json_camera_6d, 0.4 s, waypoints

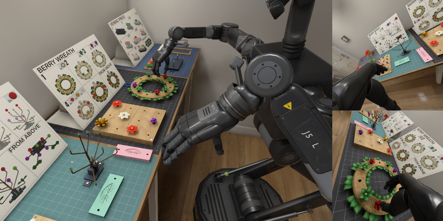R -25 -208 1203, -2 79 61, -79 36 -50, 33, tips 14 23 124, 24 70 125, 6 71 125, -10 40 66, -22 39 59. L 61 90 482, -2 80 60, 100 -1 4, 96, tips 15 12 123, 21 -106 124, 4 -106 125, -13 -107 122, -28 -104 102. Base. Camera 633, 2 -80 -61
{"right": {"position": [-0.025, -0.208, 1.203], "rotation": [0.613, 0.489, -0.620, -0.790, 0.360, -0.497], "gripper": 0.033, "thumb": [0.014, 0.023, 0.124], "index": [0.024, 0.070, 0.125], "middle": [0.006, 0.071, 0.125], "ring": [-0.010, 0.040, 0.066], "little": [-0.022, 0.039, 0.059]}, "left": {"position": [0.061, 0.090, 0.482], "rotation": [-0.035, -0.604, 0.796, 0.999, -0.009, 0.037], "gripper": 0.096, "thumb": [0.015, 0.012, 0.123], "index": [0.021, -0.106, 0.124], "middle": [0.004, -0.106, 0.125], "ring": [-0.013, -0.107, 0.122], "little": [-0.028, -0.104, 0.102]}, "base": [0.000, 0.000, 0.000]}

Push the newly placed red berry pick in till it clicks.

{"right": {"position": [-0.024, -0.189, 1.215], "rotation": [0.613, 0.490, -0.619, -0.789, 0.359, -0.498], "gripper": 0.034, "thumb": [0.015, 0.023, 0.124], "index": [0.024, 0.072, 0.126], "middle": [0.006, 0.072, 0.126], "ring": [-0.010, 0.040, 0.066], "little": [-0.022, 0.039, 0.059]}, "left": {"position": [0.064, 0.090, 0.480], "rotation": [-0.035, -0.605, 0.796, 0.999, -0.008, 0.038], "gripper": 0.096, "thumb": [0.015, 0.012, 0.123], "index": [0.021, -0.106, 0.124], "middle": [0.004, -0.106, 0.125], "ring": [-0.013, -0.107, 0.122], "little": [-0.028, -0.104, 0.102]}, "base": [-0.001, 0.000, 0.000]}
